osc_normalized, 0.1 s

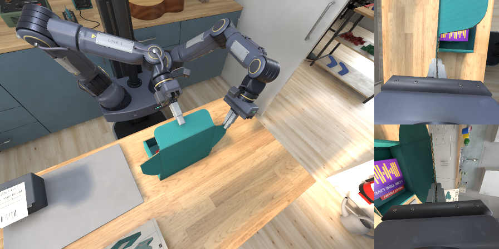R 530 -7 258, 88 0 -47, 47 0 88, 2. L 584 163 201, 11 -39 -91, -99 1 -13, 2. Base. Camera 799 -191 714, -45 35 -82, 50 86 10

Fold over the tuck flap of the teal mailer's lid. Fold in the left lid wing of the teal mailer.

[-0.011, -0.002, -0.033, 0.001, -0.157, 0.002, 1.00, 0.000, 0.000, 0.000, 0.000, 0.000, 0.000, 1.00, 0.000, 0.000, 0.000]
